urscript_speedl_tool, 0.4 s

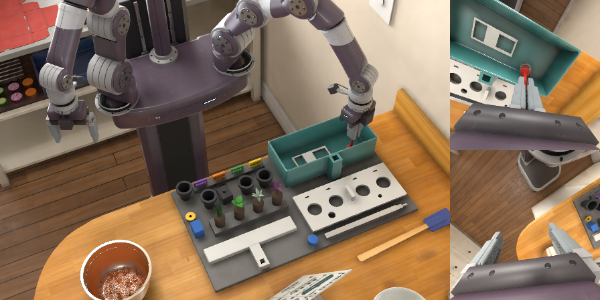R -469 1258 1099, 0 100 0, 100 0 -4, 94. L 317 1390 1195, -1 100 0, 78 0 62, 7. Base. Camera 1519, -4 77 64, 100 5 0

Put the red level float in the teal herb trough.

speedl(in_tool([0.000, 0.000, 0.000, 0.00, 0.00, 0.00]), a=5) # right
rq_move(0) # right
speedl(in_tool([0.001, 0.000, 0.024, 0.00, 0.00, 0.01]), a=5) # left
rq_move(255) # left
set_base([0.000, 0.000, 0.000])
